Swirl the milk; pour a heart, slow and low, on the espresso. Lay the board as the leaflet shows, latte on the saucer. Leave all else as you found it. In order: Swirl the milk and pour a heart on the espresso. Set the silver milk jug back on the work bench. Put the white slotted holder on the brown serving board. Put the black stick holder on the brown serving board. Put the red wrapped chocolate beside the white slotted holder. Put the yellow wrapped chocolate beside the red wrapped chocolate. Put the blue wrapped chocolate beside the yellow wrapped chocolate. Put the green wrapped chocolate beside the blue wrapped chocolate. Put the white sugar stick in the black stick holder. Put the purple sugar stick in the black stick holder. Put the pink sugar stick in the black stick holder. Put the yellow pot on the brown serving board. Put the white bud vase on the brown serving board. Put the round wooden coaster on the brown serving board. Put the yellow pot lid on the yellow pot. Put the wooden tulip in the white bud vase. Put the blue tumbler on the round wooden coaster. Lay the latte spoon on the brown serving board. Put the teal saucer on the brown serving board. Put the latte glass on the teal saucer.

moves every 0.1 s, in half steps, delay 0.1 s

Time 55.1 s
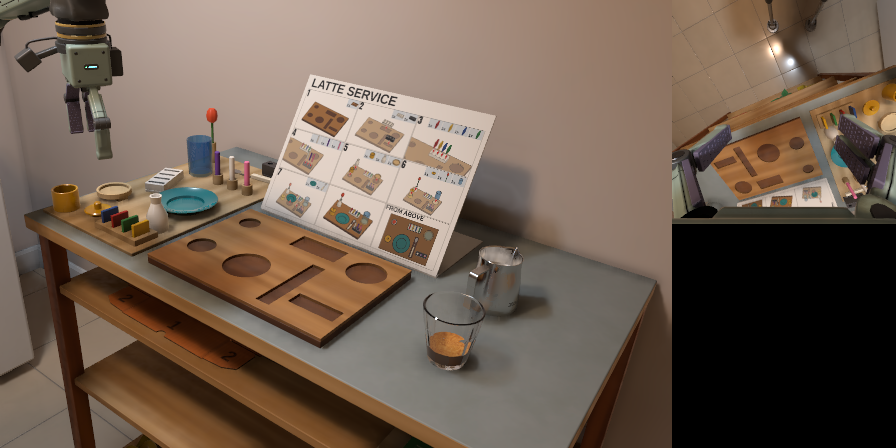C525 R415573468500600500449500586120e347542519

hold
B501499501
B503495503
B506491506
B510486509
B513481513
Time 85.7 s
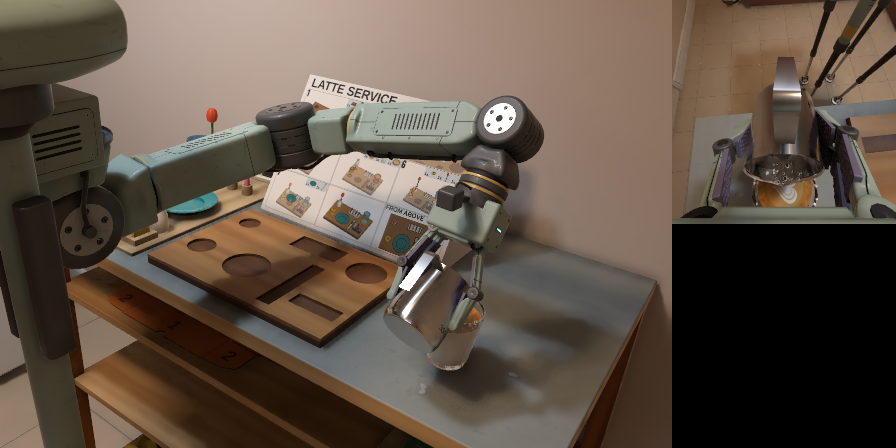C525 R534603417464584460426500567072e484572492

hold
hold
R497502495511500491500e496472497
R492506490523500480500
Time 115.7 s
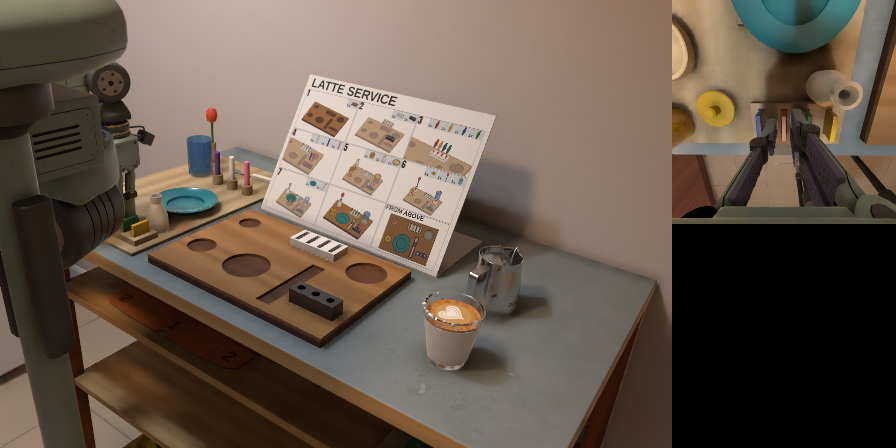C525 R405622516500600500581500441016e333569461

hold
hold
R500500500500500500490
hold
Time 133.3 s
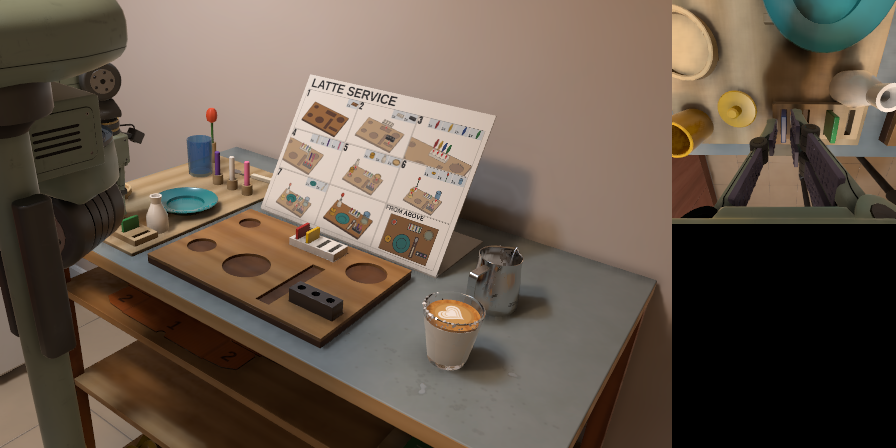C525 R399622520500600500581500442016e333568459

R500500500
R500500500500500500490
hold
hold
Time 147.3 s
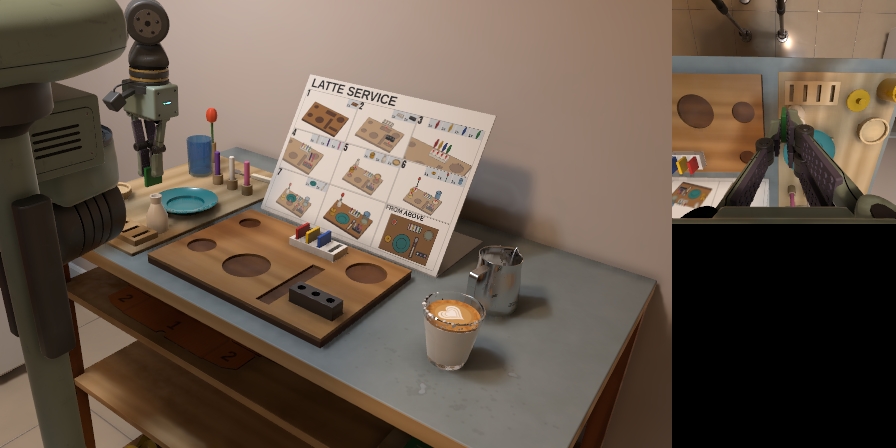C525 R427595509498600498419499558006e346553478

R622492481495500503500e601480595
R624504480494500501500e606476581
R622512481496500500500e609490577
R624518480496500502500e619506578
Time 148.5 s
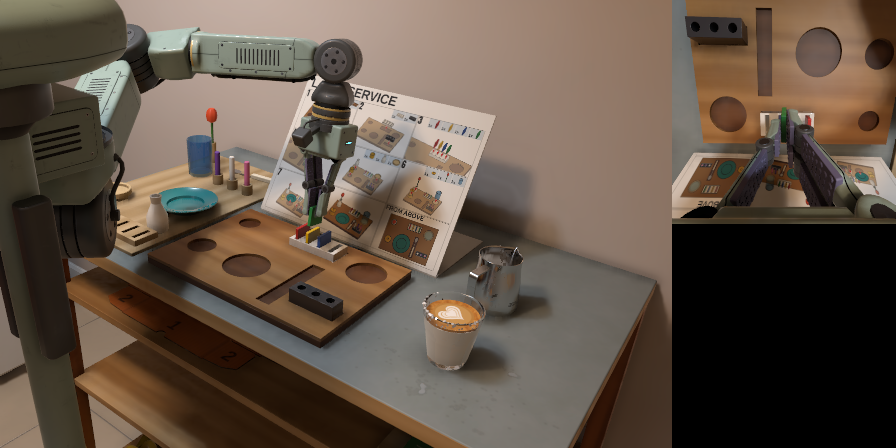C525 R500607497491599489419499558006e416553517

R522528499
hold
hold
hold
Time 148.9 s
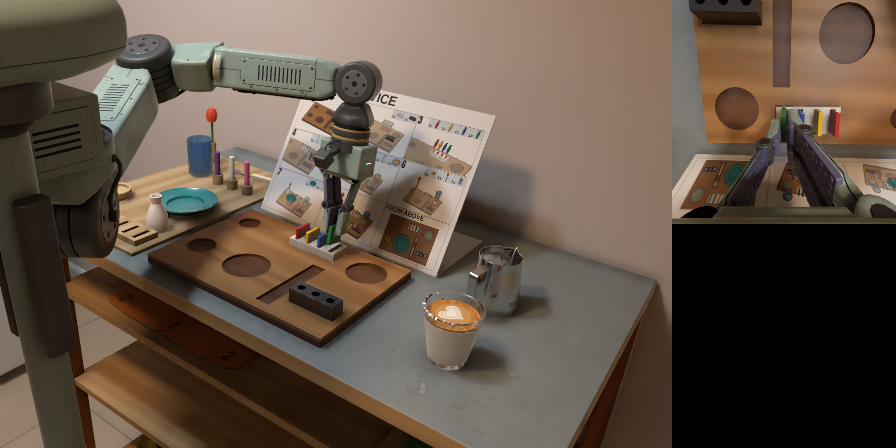C525 R506614496491599489419499558006e422556518

R501504502
R502508504
R503512505
R503514505
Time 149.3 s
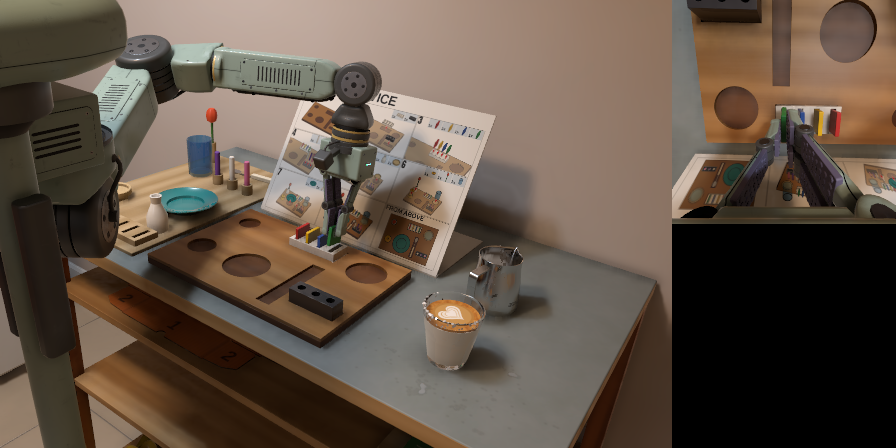C525 R506614496491599489419500558006e422556518

R503514505
R502512504501500497500
R500510500504500495500
R498508496510500492500
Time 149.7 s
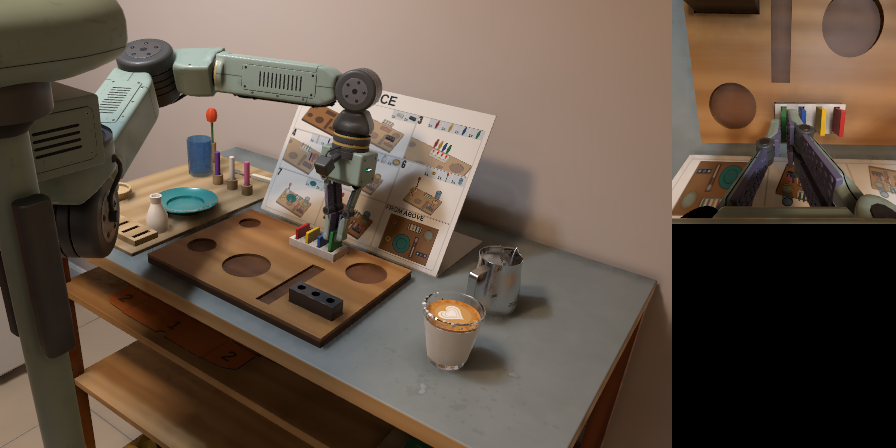C525 R507617497492599489419500558006e422558518

R497510495515500490500
R494514494518500488500
R495512496511500491500
hold
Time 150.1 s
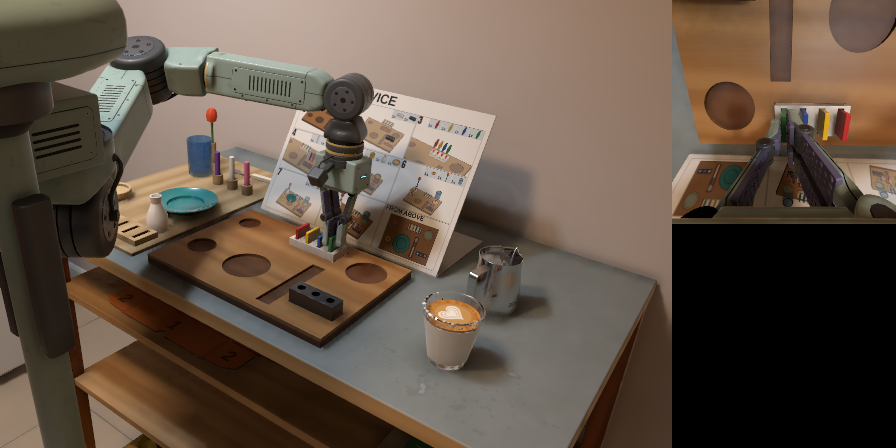C525 R506620496499600498419500558006e419556518

hold
hold
hold
R500500500500500500507
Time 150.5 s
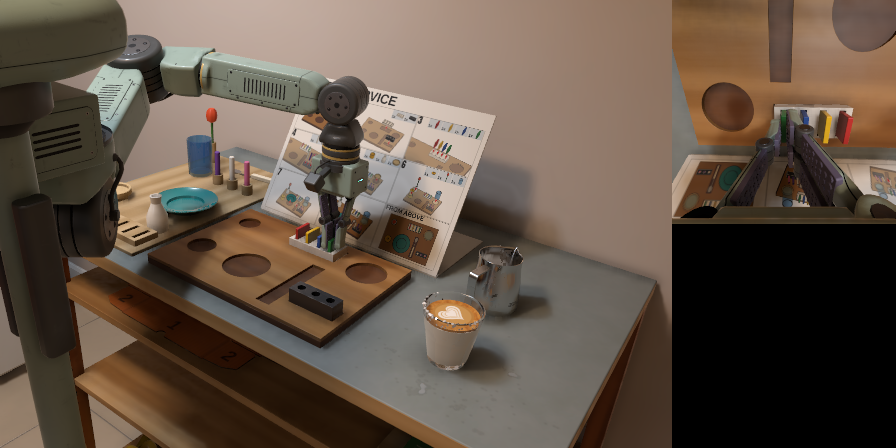C525 R506620496500600500419500558006e418556518

hold
hold
hold
R500498500
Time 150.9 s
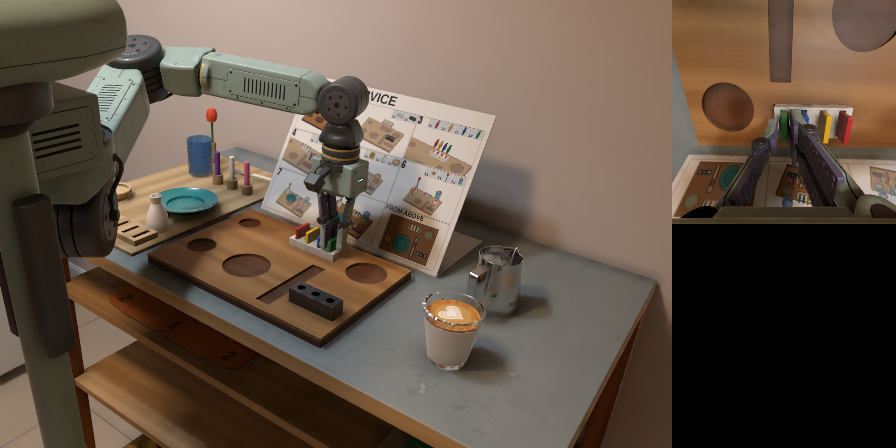C525 R506620496500600500419500558013e418556518

R500490500
R500478500
R500466500
R492452511500498500500
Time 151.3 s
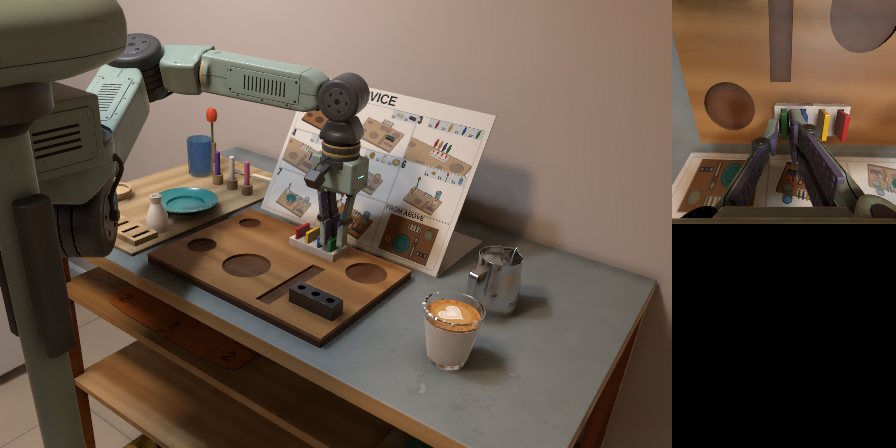C525 R506618496500600500419500558013e418555518

R478440530500494500500e477502499
R461442554500486500500e457510501
R444454577500476500500e439506497
R432466592501466502512e429494491
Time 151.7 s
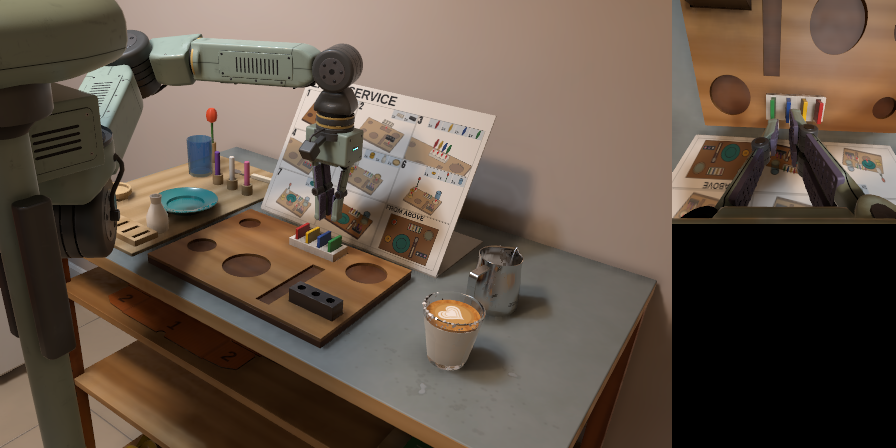C525 R502607502501600500416501554013e413555517

R428476597501460502500e427494488
R428484597500458500500e435496486
R429490599500454500500
R428492601501450502500
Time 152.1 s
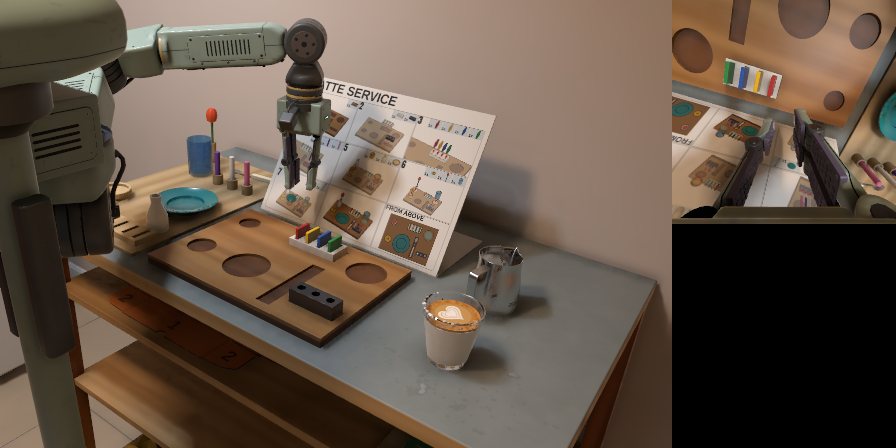C525 R488601521501600500405501530025e398554515

R430496596501452502500
R428498597501452502500
R427500600500454500500
R431502598500458500500
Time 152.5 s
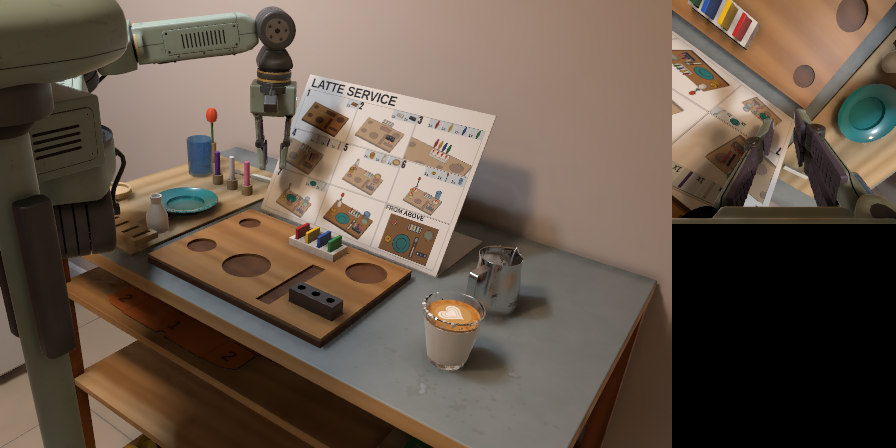C525 R472600542500600499400500495025e388554512

R429506599503460501500
R430510596503466501500
R435512589501472502500
R447512573501482502500
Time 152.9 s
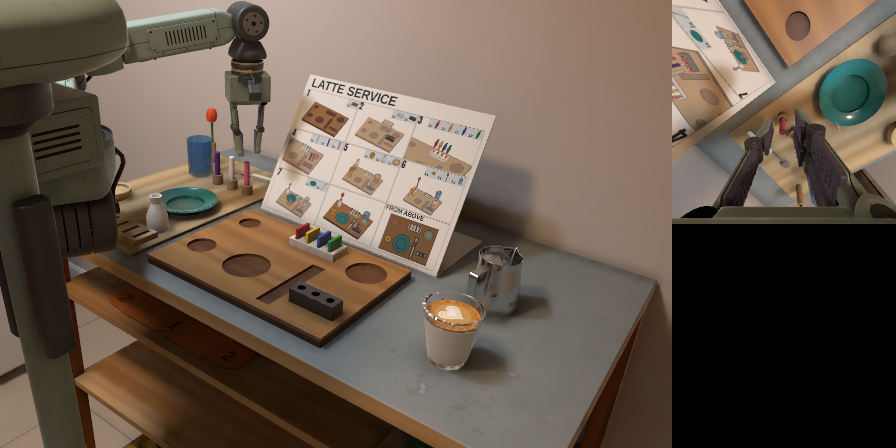C525 R457601562500600500406500467025e384556511

R465510549
R482508526
hold
hold
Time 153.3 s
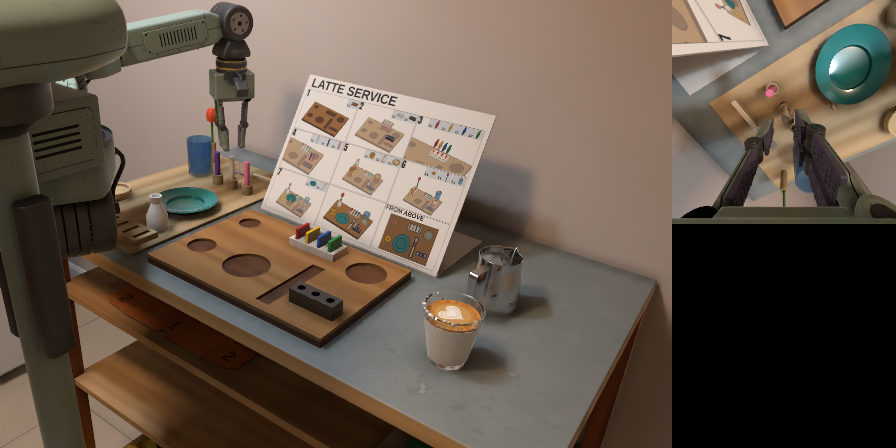C525 R449603574500600499409500459025e385558512

hold
hold
hold
hold
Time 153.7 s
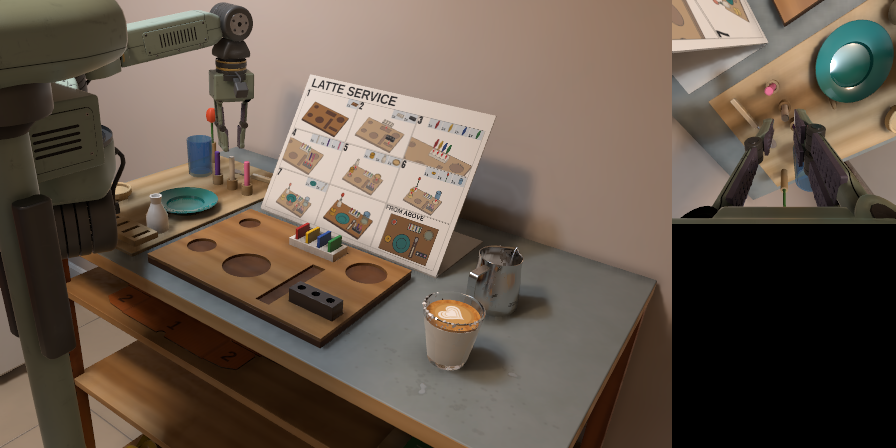C525 R449603574500600500408500460025e385558512

hold
R502498499
hold
hold
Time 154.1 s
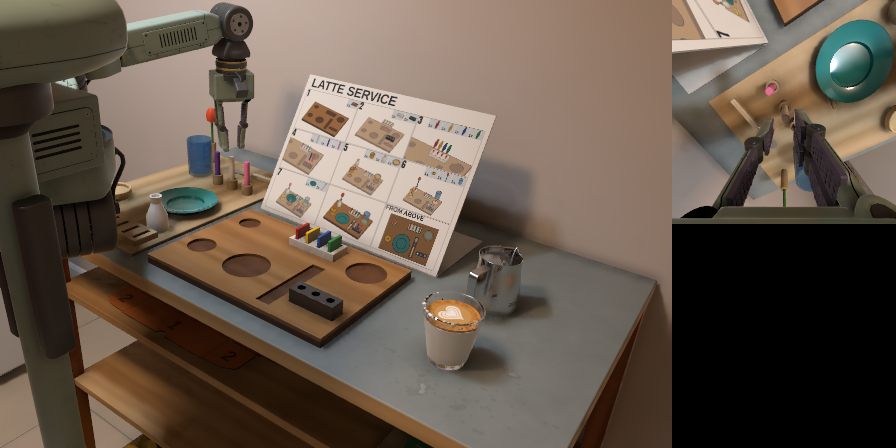C525 R449603574500600500408500460025e385558512

hold
R499512498
R497524499
R497542499500498500500
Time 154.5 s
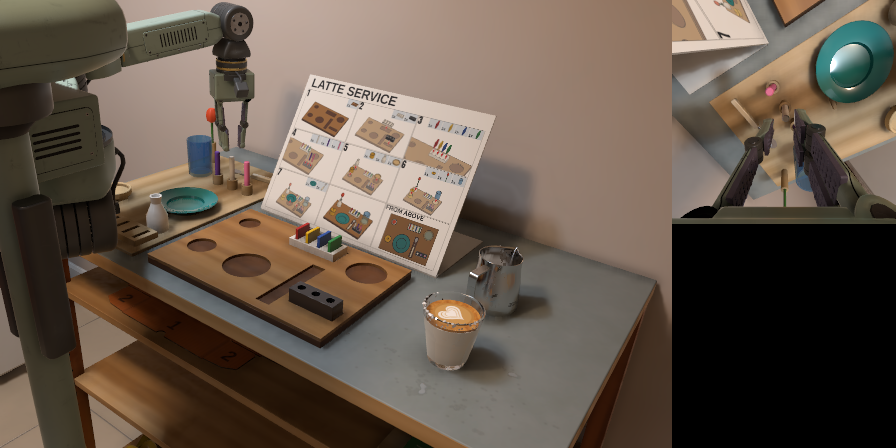C525 R449604574500600500408500460025e385558512

R497552499
R497550499
R498534501
R500516500
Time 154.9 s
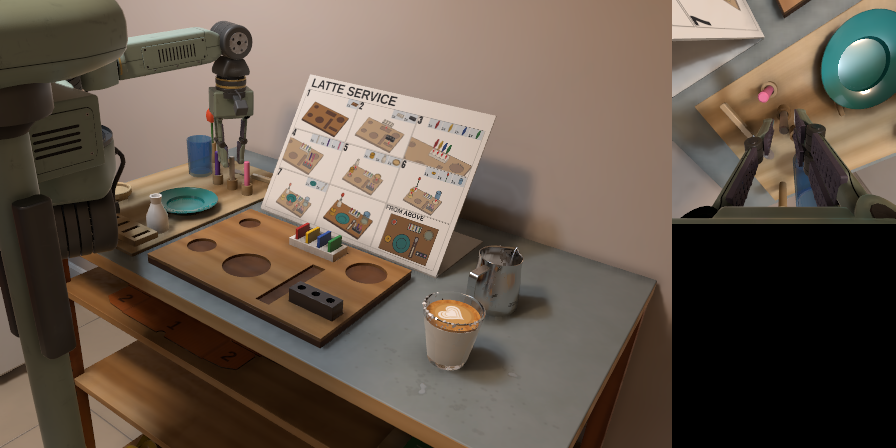C525 R449613573500600500409500459025e383562513

hold
R500500500
hold
R500500500500500500483
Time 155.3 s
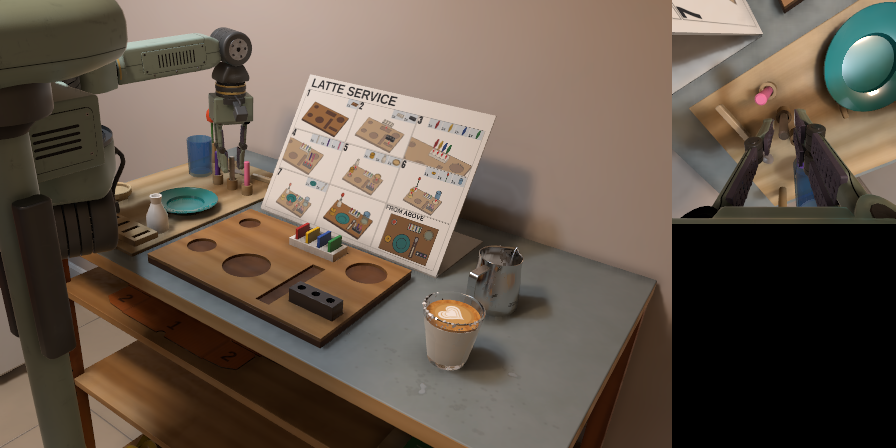C525 R449615573500600500409500459025e382564513

hold
hold
hold
hold
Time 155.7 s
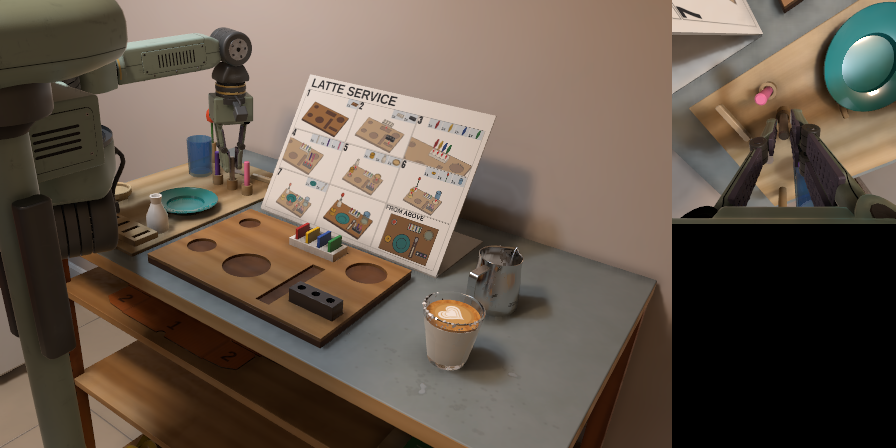C525 R449615573500600500409500459012e382564513

hold
hold
R500492500500500500497
R500480500
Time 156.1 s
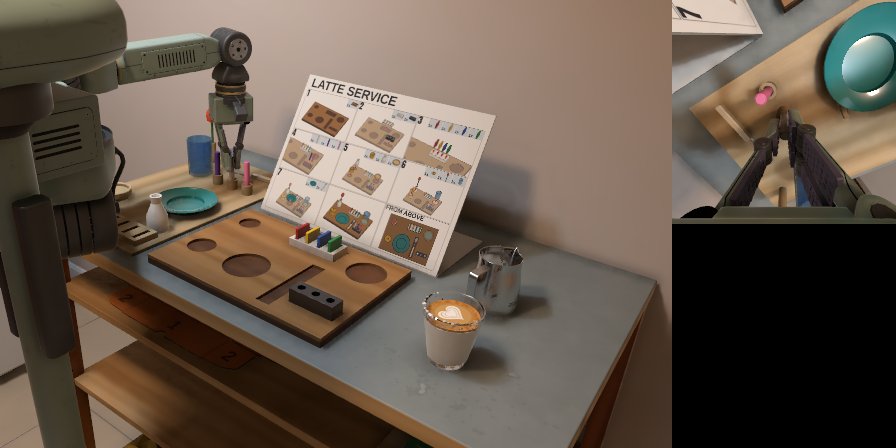C525 R449615573500600500409500459009e382564513

R500462500
R503450494
R516448466
R527454433
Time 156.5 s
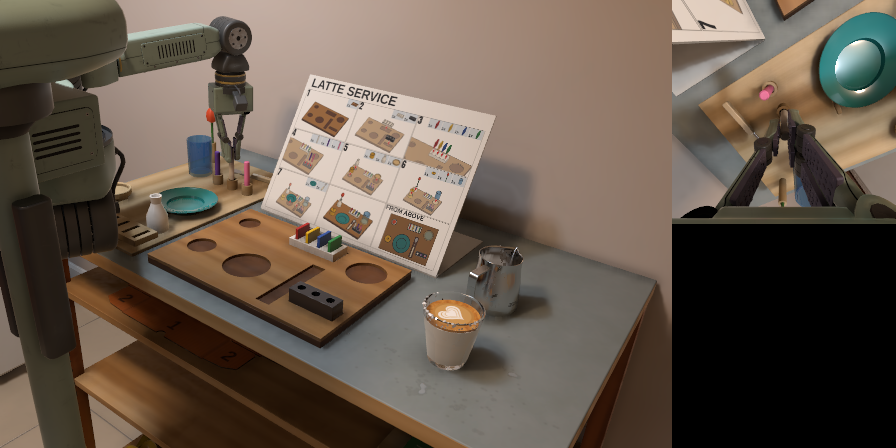C525 R449609573500600500409500459008e383560512

R538466399e478466478
R544478385e478468478
R548486375e483474482
R548492373e492478486
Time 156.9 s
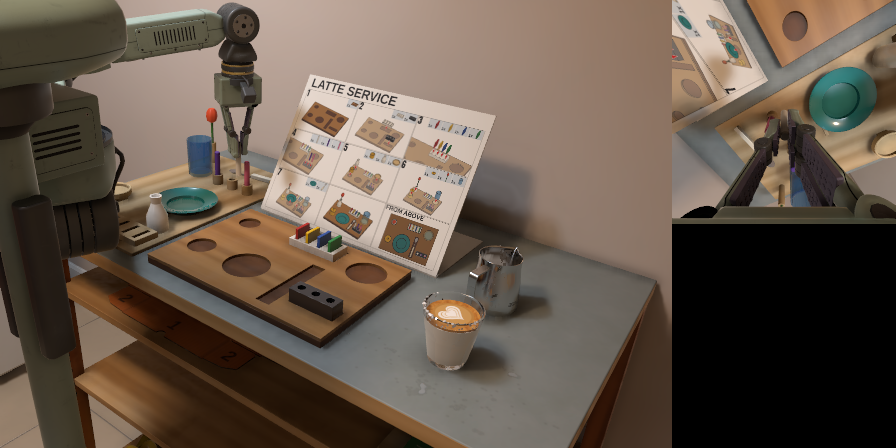C525 R456601555500600501409500459008e380554508

R550496372e499478489
R549498374e507484496
R548500373e517510514
R549502374e526510518
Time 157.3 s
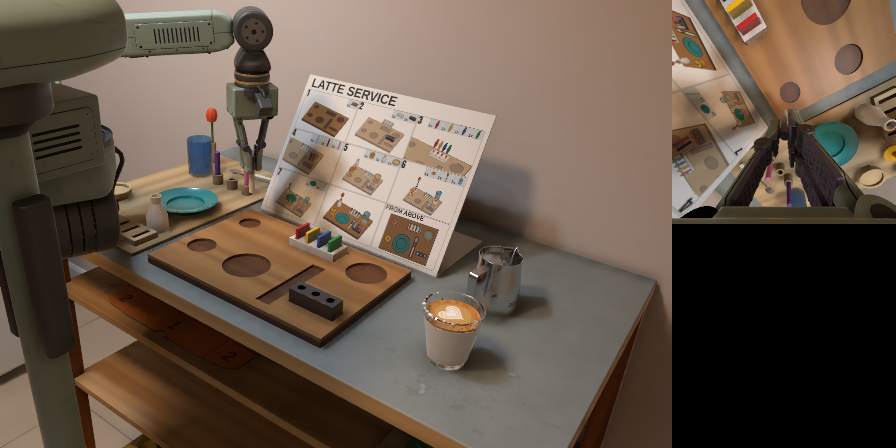C525 R466600528500600501409500459008e379549506

R549504374e536494515
R550504372e552504524
R550504372e563506527
R550508372e578510530
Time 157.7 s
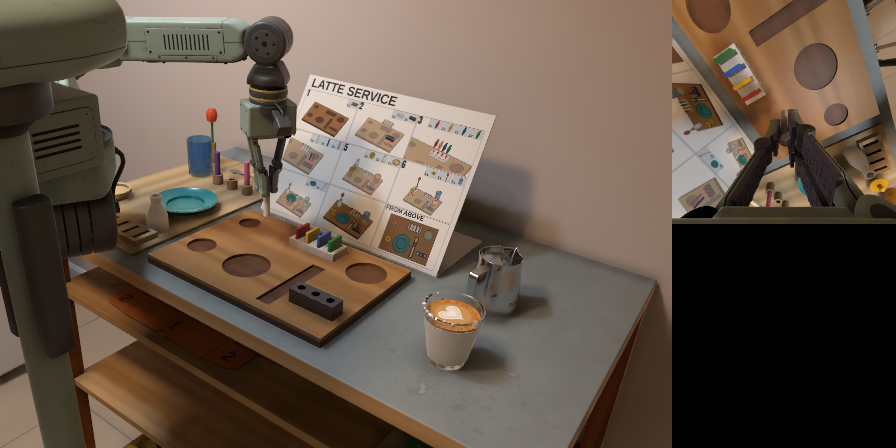C525 R476600503500600501409500459008e387549509

R548508373e590504526
R550510372e606510526
R549512377e613508518
R543512392e604498506
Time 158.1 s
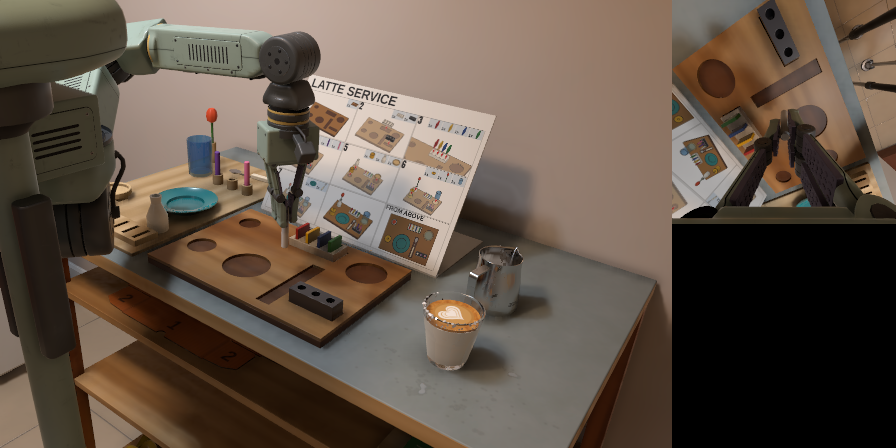C525 R486602476500600501409500459008e405550515

R531512416e586506503
R519508448e560520506
R512504475e533522507
hold
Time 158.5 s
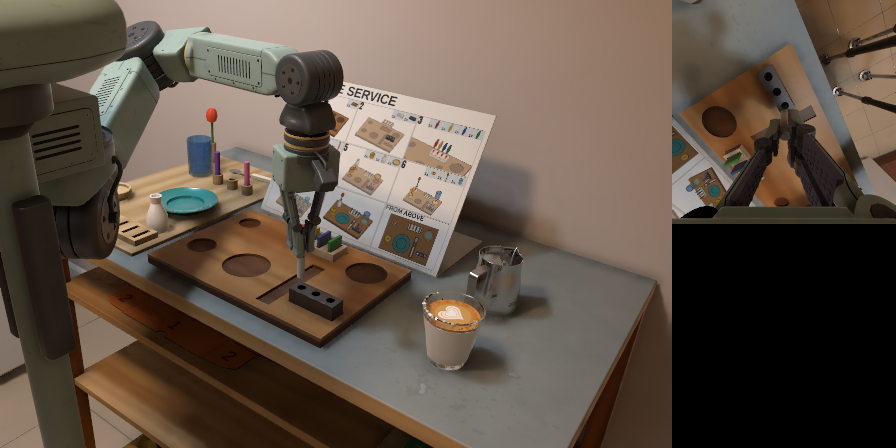C525 R493604459500600501409500459008e424551516

hold
hold
hold
R500506500
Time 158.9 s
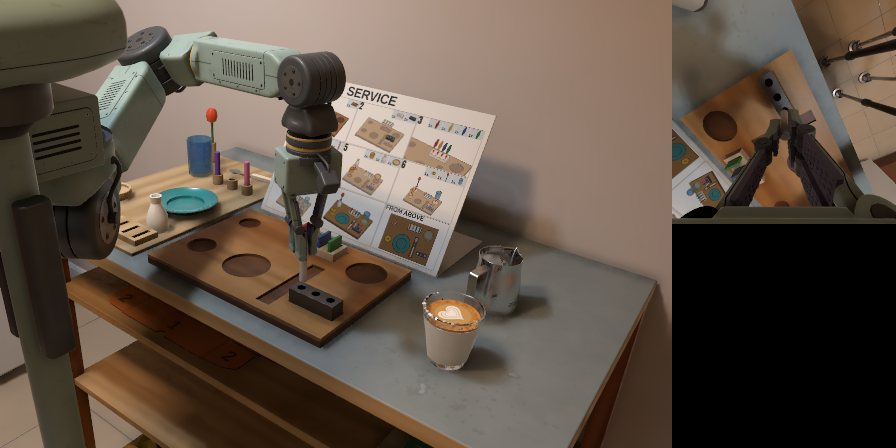C525 R493604458500600500409500459008e425553516

R497512499498500501500
R497516499
R500516500
R500520500
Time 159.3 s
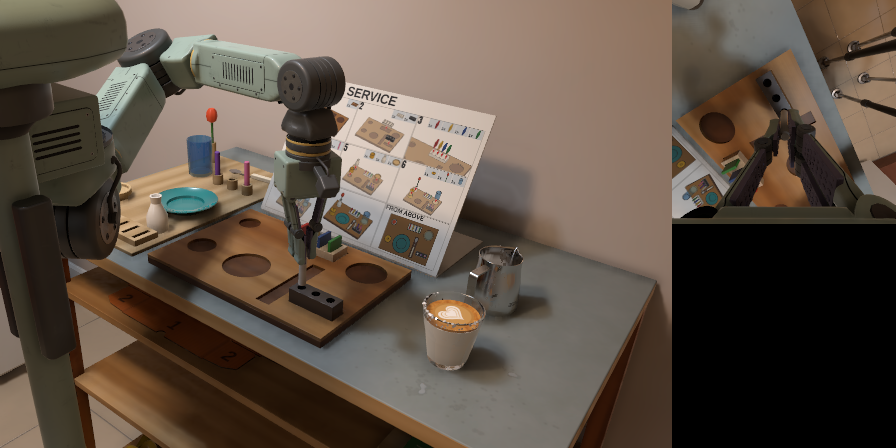C525 R493606458499600499409499459008e425554517

R499524498
R500526500
R500526500
R500518500
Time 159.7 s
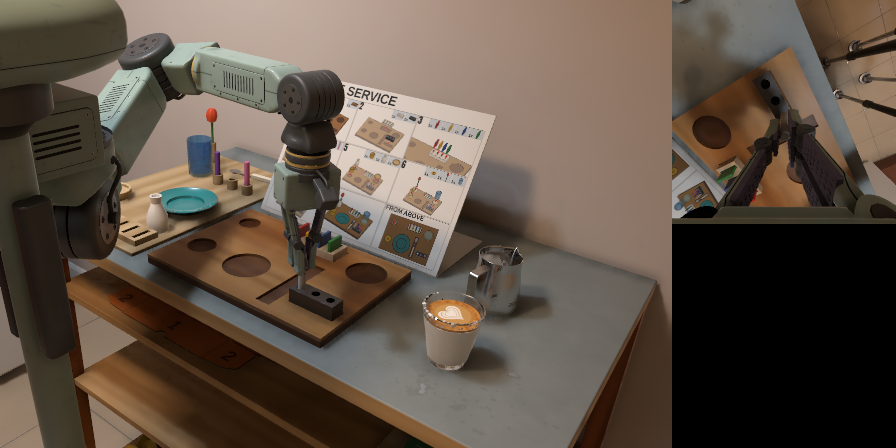C525 R493611457499600499409499459008e426556517

R500508500
R500502500
hold
hold
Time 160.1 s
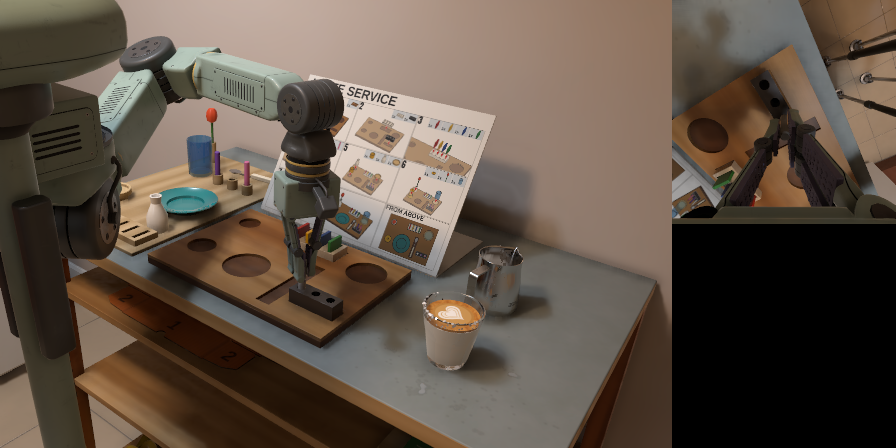C525 R493613457499600499409499459008e426557518

R500500500501500502510
hold
hold
hold
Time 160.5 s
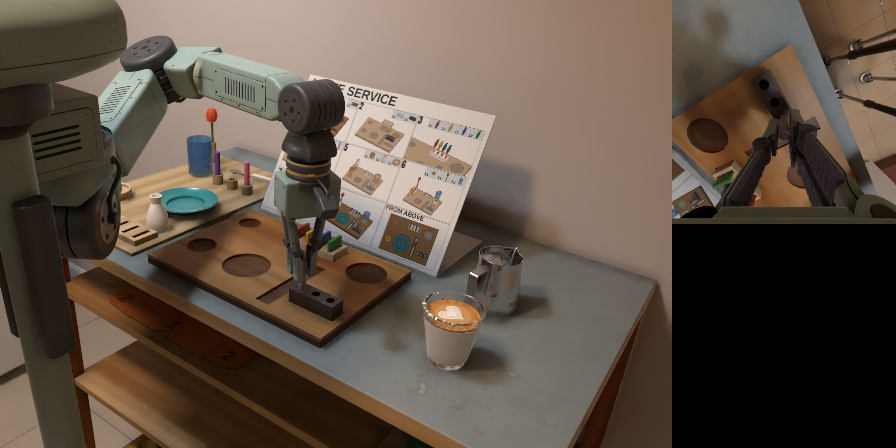C525 R493613457499600499409499459014e426556518

hold
R500494500
R500484500
R500466500
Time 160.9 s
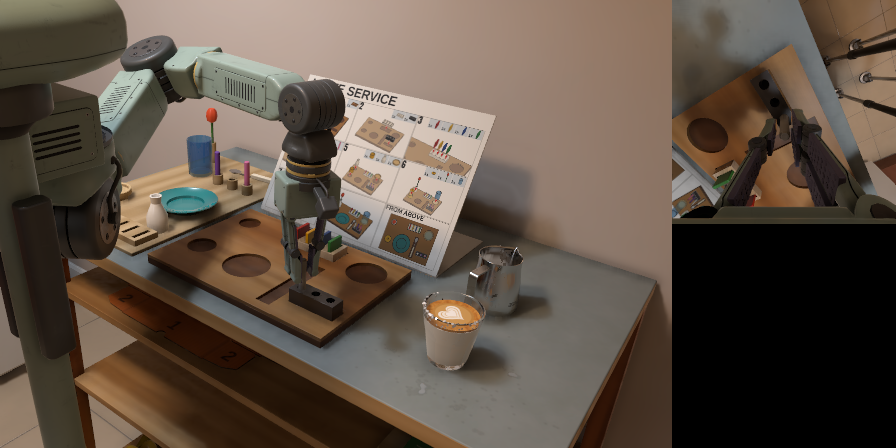C525 R493613457499600499409499459019e426556517

R500450500
R491446521
R475454555500498500500
R462468588500492500500
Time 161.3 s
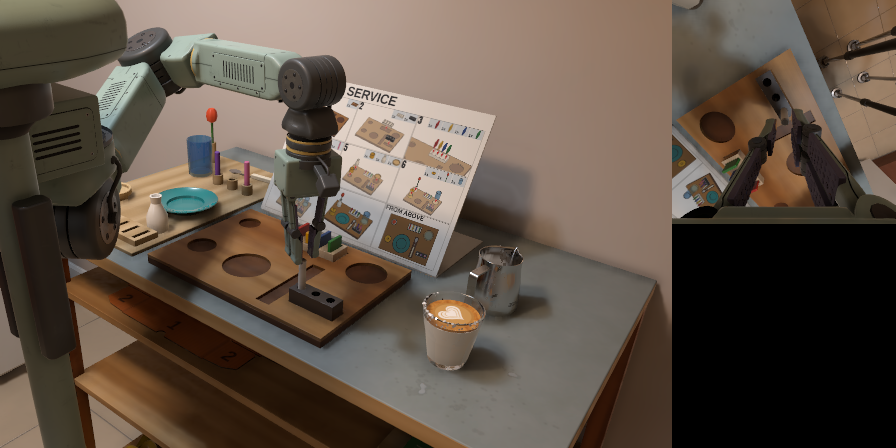C525 R493604459499600500409499459019e424553517

R453480606500486500506
R451488618500482500500
R449494619500478500500e392502482
R448498618501476502500e399490474
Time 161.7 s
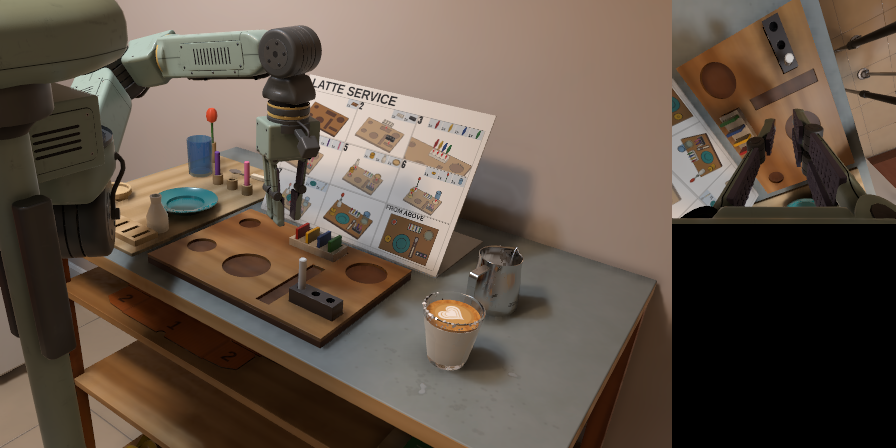C525 R484599480500600499413499451024e404558518

R448498620503474501500e413500475
R449500622503474501500e427504476
R449502622503472501500e434484468
R448502620502470499500e447484470
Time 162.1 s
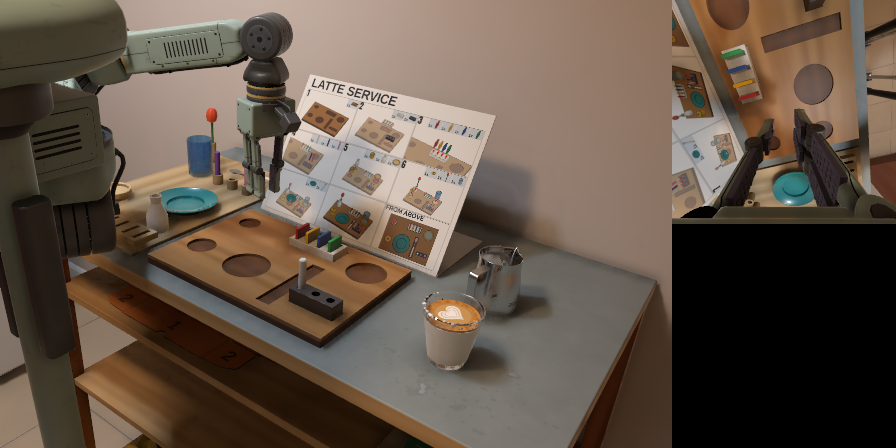C525 R473598504500600499423499436025e385558512

R448502620502470499500
R449506622503470501500
R449506619503472501500
R449506622503472501500
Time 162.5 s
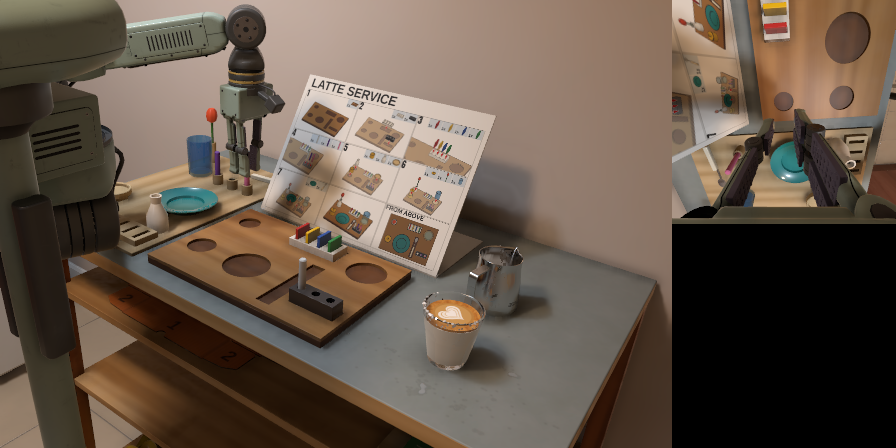C525 R462599529500600499438499422025e376557508

R450508621503474501500
R450510621503476501500
R451510618503478501500
R452512616503482501500
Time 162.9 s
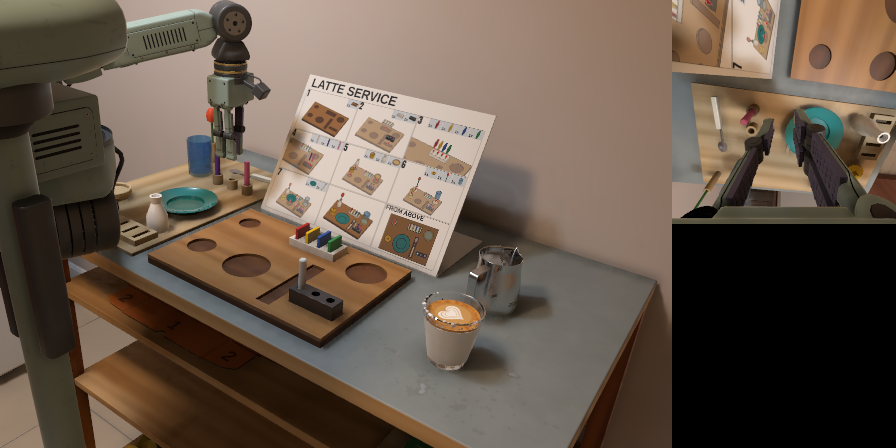C525 R451600554500600499454499411025e376560509

R457514608503486501500
R466512587503490501500
R478510560
R489506534
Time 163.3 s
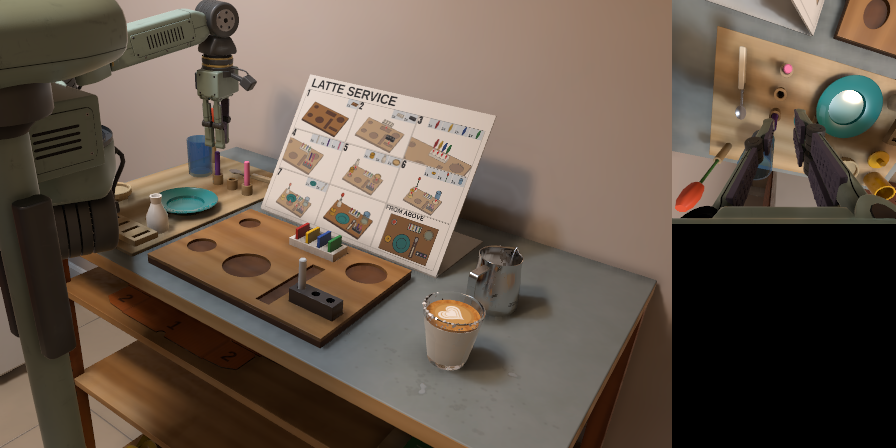C525 R441603576500600499464499407025e381562512

hold
hold
hold
R500502500500500500500
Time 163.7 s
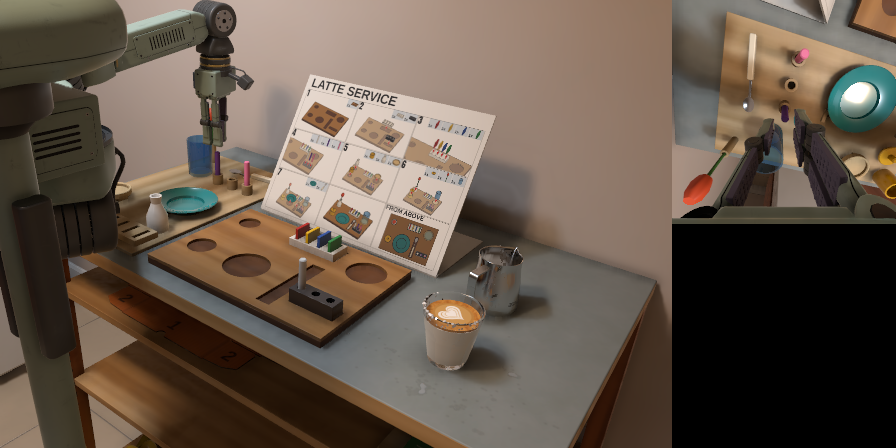C525 R440603580500600500464500407025e383562513

R500510500
R499522498
R499540498
R499552498
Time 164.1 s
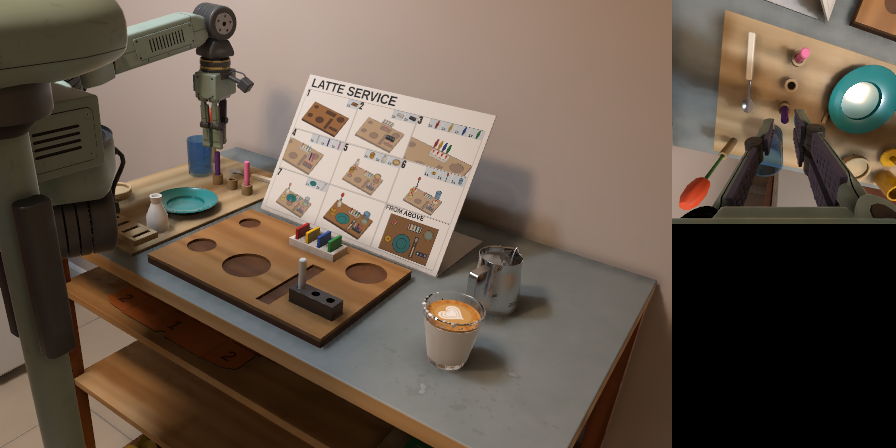C525 R440605580500600500464500407025e382563513

R501548497
R502536499
R500518500
hold
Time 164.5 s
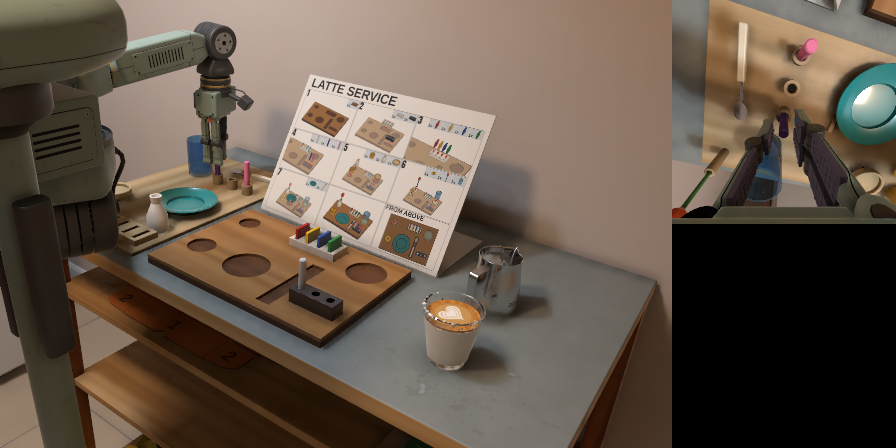C525 R440615580500600500464500407025e380568513

hold
hold
R500500500500500500483
hold
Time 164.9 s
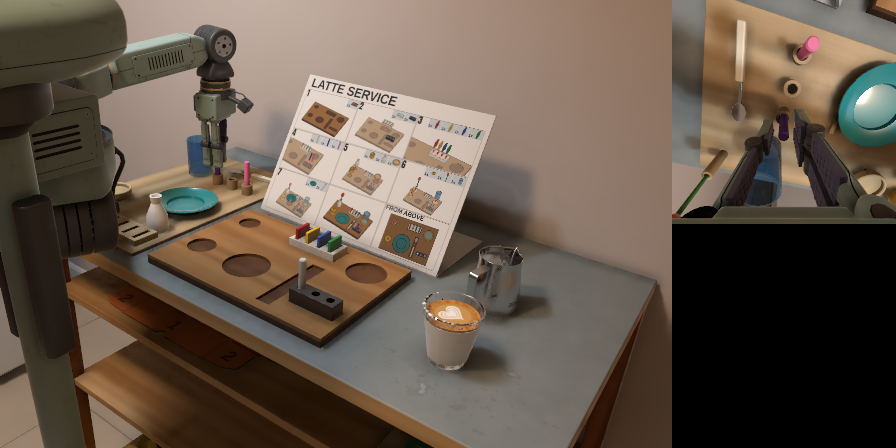C525 R440615580500600500464500407025e380568513

hold
hold
hold
hold
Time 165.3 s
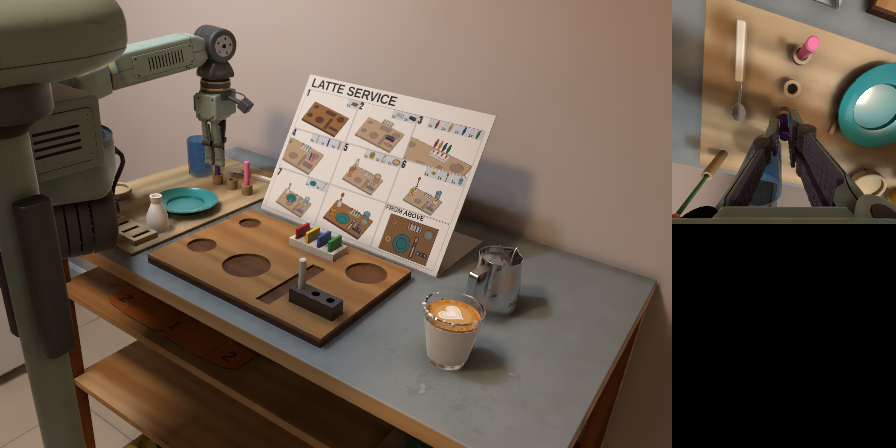C525 R440615580500600500464500407010e380568513

R500494500
R500486500
R500472500
R500458500
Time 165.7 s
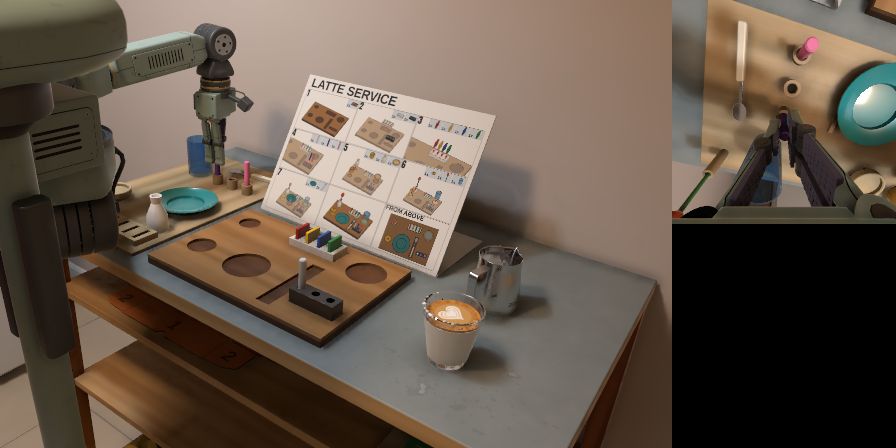C525 R440614580500600500464500407009e380567513

R507446484
R521438459
R532438430
R541442409
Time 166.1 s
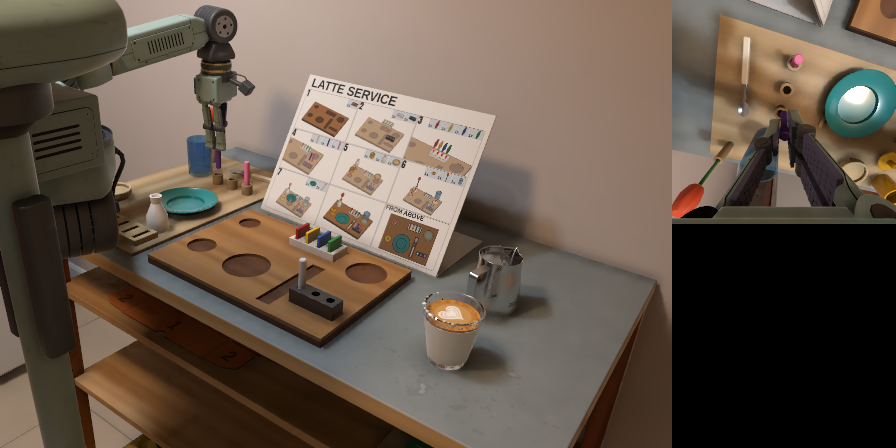C525 R442604576500600500464500407009e381562512

R548448396
R552452391
R552458391
R553462389
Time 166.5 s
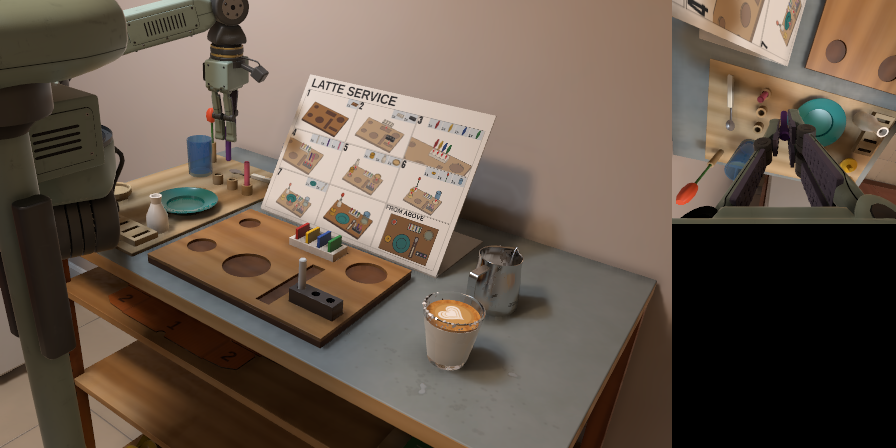C525 R451593556500600501464501407009e378555508

R552464387
R552466387
R553468386
R555472385
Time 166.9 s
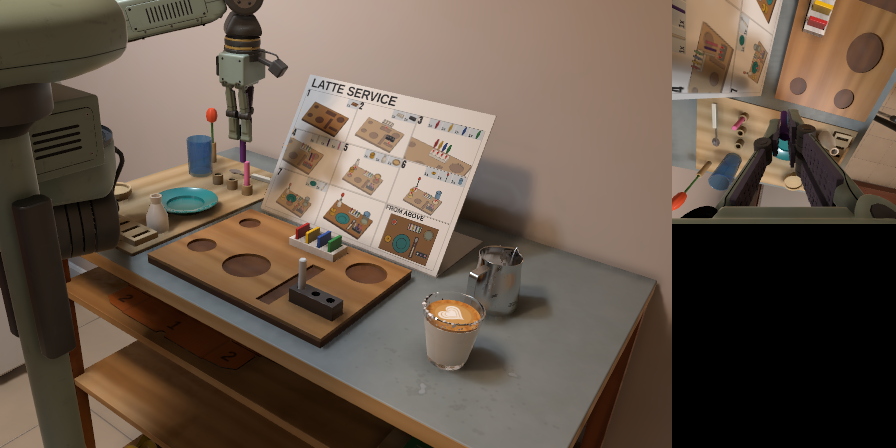C525 R461585533500600501464501407009e379548505

R556476382
R554480383e541476505
R555484385e553490517
R556488382e566500525
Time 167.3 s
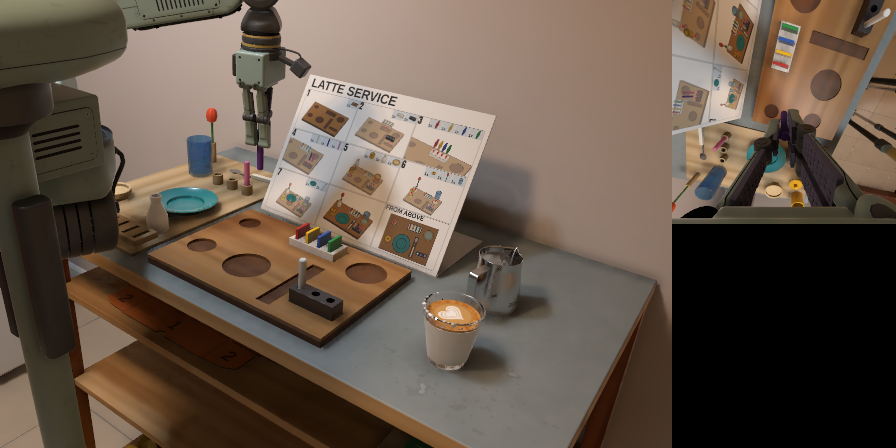C525 R472580509500600501464501407009e385542505

R556494382e574502526
R555502385e583500523
R555512385e590500519
R553522386e603514521
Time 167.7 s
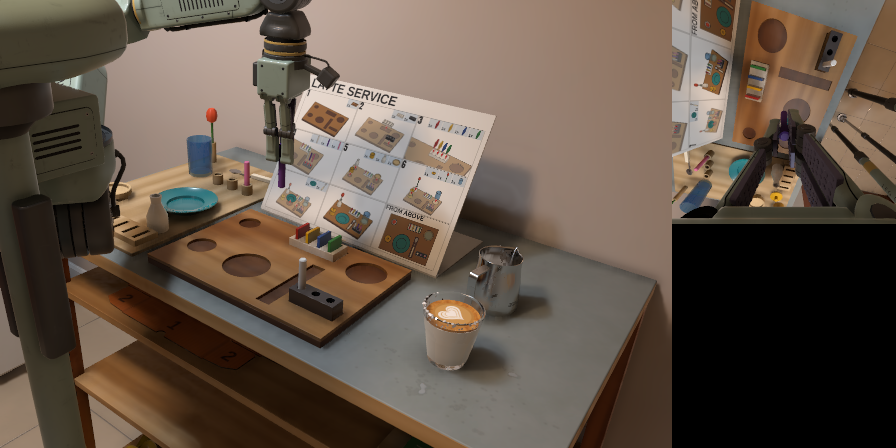C525 R484578485500600501464501407009e401541509

R552538391e602514515
R548558400e606528514
R538576420e589534512
R527590442e565536510
